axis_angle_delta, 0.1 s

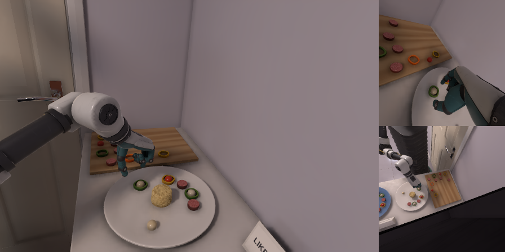R 475 -369 79, 0 0 -100, 100 -2 0, 29, tips 15 16 124, 15 77 126, 6 43 74, -10 40 66, -21 39 60. Base. Camera 157 -765 432, 75 53 -39, 61 -79 11

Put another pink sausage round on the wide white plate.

position: 2.3 5.6 0.0; rotation: 0.00 0.00 1.00 6.5; gripper: 2.9; thumb: 0.0 0.0 0.0; index: 0.0 0.0 0.0; middle: 0.0 0.0 -0.1; ring: 0.0 0.0 0.0; little: 0.0 0.0 0.0
base: 0.0 0.0 0.0
